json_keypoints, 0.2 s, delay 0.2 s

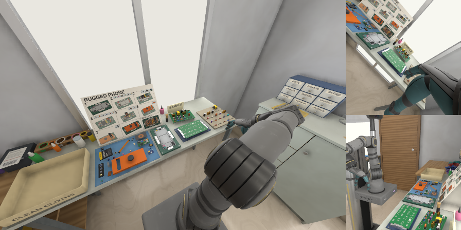R 206 -317 1025, 0 0 -100, 100 0 0, 81, tips 13 -10 103, 18 89 104, 3 90 105. Base. Camera 15 119 1446, 69 -35 -63, -46 -89 0
{"arm": {"points": [206.3, -316.7, 1144.6, 156.1, -316.6, 1024.6, 256.7, -316.6, 1024.7], "thumb": [12.6, -10.3, 103.3], "index": [17.8, 89.0, 104.3], "middle": [3.4, 89.6, 105.3]}, "base": [0.0, 0.0, 0.000]}

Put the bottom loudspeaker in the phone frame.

{"arm": {"points": [206.4, -317.1, 1100.3, 156.2, -317.0, 980.3, 256.8, -317.1, 980.4]}, "base": [0.1, -0.1, 0.000]}
